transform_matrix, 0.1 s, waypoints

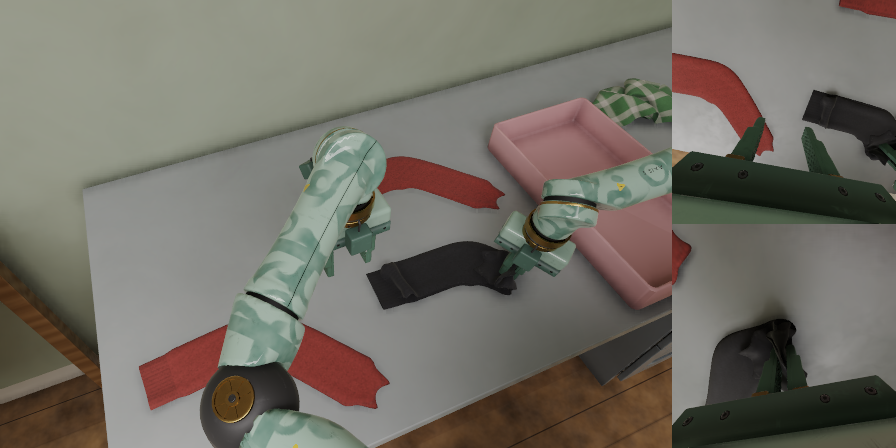R 502 -106 18, 13 7 -99, -85 -50 -15, 9. L 574 191 145, -1 0 -100, -2 -100 0, 52. Base. Camera 212 374 750, 56 -26 -78, -43 -90 -1
right matrix: 0.507 -0.852 0.128 0.502 -0.862 -0.502 0.071 -0.106 0.004 -0.147 -0.989 0.018; gripper: 0.009
left matrix: 1.000 -0.022 -0.008 0.574 -0.022 -1.000 0.004 0.191 -0.008 -0.004 -1.000 0.145; gripper: 0.052
base: 0.000 0.000 0.000

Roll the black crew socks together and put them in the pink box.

right matrix: 0.529 -0.849 -0.007 0.508 -0.849 -0.529 -0.007 -0.103 0.002 0.010 -1.000 0.033; gripper: 0.004
left matrix: 1.000 -0.024 -0.009 0.575 -0.024 -1.000 -0.001 0.190 -0.009 0.001 -1.000 0.145
